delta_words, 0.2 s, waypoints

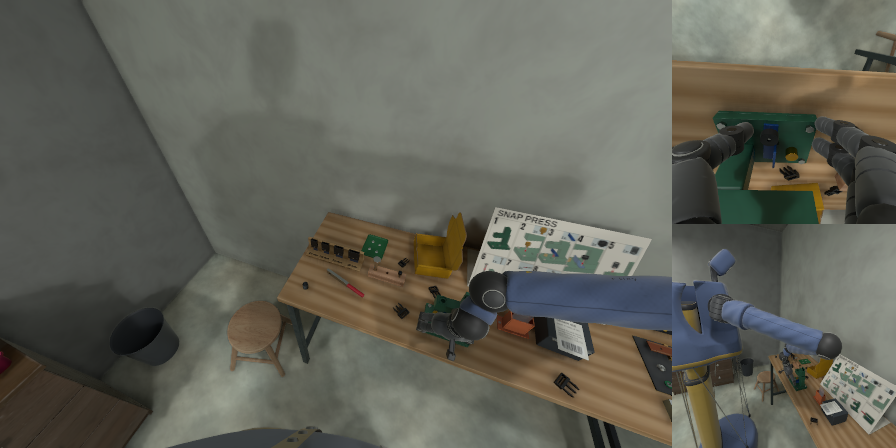R 337 838 351, 9 94 33, -93 -3 36, 79, tips 0 -52 177, 15 50 178, -15 50 178. Base. Camera 882, 0 70 71, 100 1 0

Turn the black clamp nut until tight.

R left 1 away 10 open 1t500499500i500500500m500500500 B500500500
